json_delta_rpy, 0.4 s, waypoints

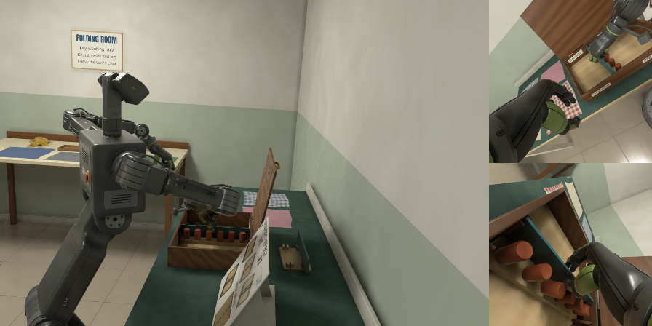R 469 103 69, 45 -11 -89, 48 87 14, 18, tips 13 30 124, 24 63 125, 6 63 125, -10 40 65, -21 39 59. L 333 378 249, -1 -1 -100, -85 52 0, 30, tips 15 -25 125, 23 -69 126, 6 -70 126, -10 -41 66, -21 -39 60. Base. Camera -303 -1457 777, 49 84 -23, 87 -49 6

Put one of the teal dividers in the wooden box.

{"right": {"position": {"x": -0.4, "y": -1.4, "z": 4.7}, "rotation": {"roll": 0.1, "pitch": 0.1, "yaw": -0.1}, "grip": 0.23, "thumb": {"thumb_x": 6.0, "thumb_y": -4.0, "thumb_z": 2.0}, "index": {"index_x": 0.0, "index_y": -0.1, "index_z": 0.0}, "middle": {"middle_x": -0.4, "middle_y": 0.3, "middle_z": -0.1}, "ring": {"ring_x": 0.0, "ring_y": 0.3, "ring_z": 0.8}, "little": {"little_x": 0.1, "little_y": -0.1, "little_z": 0.6}}, "left": {"position": {"x": 0.5, "y": 0.1, "z": -0.2}, "rotation": {"roll": 0.1, "pitch": 0.1, "yaw": 0.0}, "grip": 0.32, "thumb": {"thumb_x": -0.1, "thumb_y": 0.2, "thumb_z": 0.2}, "index": {"index_x": 0.1, "index_y": -0.7, "index_z": -0.5}, "ring": {"ring_x": 0.0, "ring_y": 0.0, "ring_z": -0.3}, "little": {"little_x": 0.4, "little_y": -0.5, "little_z": -0.4}}, "base": {"forward": -0.1, "left": -0.1, "turn_left": 0.0}}
